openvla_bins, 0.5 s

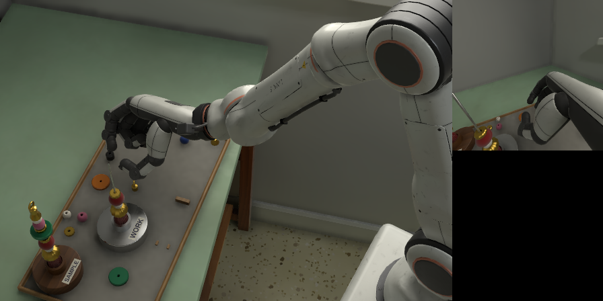R -206 17 1299, -62 68 40, -56 -73 38, 12, tips 24 43 155, 25 91 157, 9 62 105, -14 58 93, -30 55 84. Base. Camera 1144, 0 -59 -80

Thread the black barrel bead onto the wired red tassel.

110 122 181 143 156 134 22 128 128 128 128 128 128 128 128 128 128 128 128 128 128 128 128 128 128
